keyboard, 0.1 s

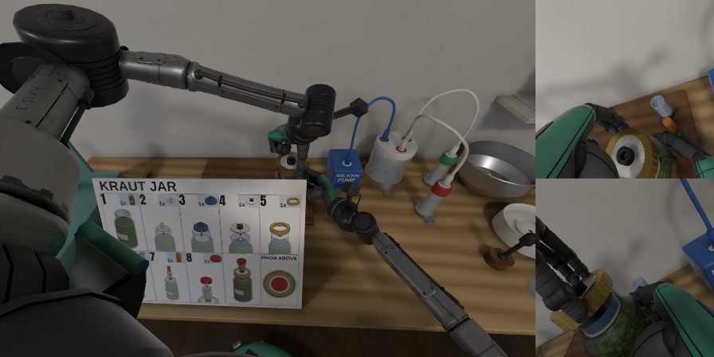R 49 466 424, -91 27 33, 34 -1 94, 79, tips 15 4 124, 21 98 125, 4 98 125, -12 97 122, -27 94 107. L 48 383 429, 0 100 0, 37 0 -93, 68, tips 15 -6 125, 24 -89 125, 6 -89 125, -10 -40 60, -21 -40 54. Base. Head 30 42. Camera 575, -3 72 69, 100 4 0

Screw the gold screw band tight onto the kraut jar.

R> x15 L> e10 x15
